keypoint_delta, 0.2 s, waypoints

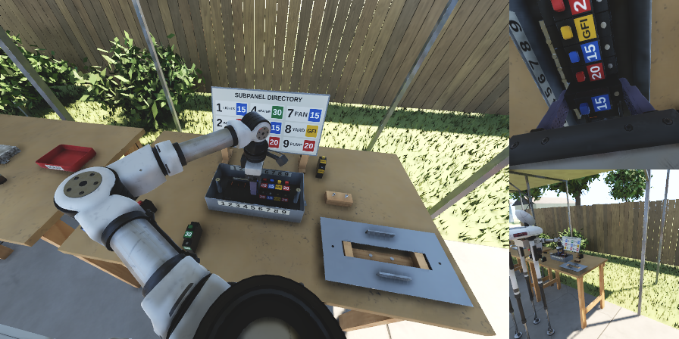R 4 497 423, 1 100 0, -16 0 -99, 75. Base. Head 10 46. Camera 585, 0 72 70, 100 0 0

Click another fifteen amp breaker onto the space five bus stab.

R503510499498500490502500510 B500500500
